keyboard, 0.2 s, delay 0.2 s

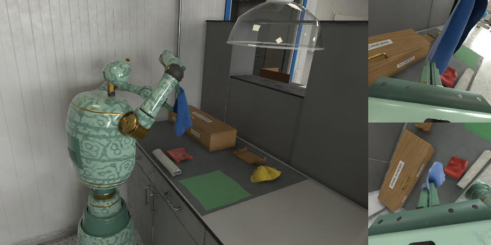R -15 360 1537, 37 92 10, -25 20 -95, 2. L -52 500 1604, 85 41 -34, -38 1 -93, 2. Base. Camera 1644, 2 34 94, 100 -5 0

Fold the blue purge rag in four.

R> d2 f2 k1 q6 x2 L> a3 r2 w8 i1 e2 j2 x1
